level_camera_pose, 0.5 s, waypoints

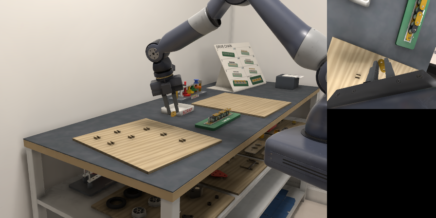R 36 305 1163, 24 97 10, 97 -24 -6, 19. Base. Camera 381, 0 25 97, 100 -1 0
R509576541524597510597476494019 B500500500

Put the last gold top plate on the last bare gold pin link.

R534576549507600500589494455000
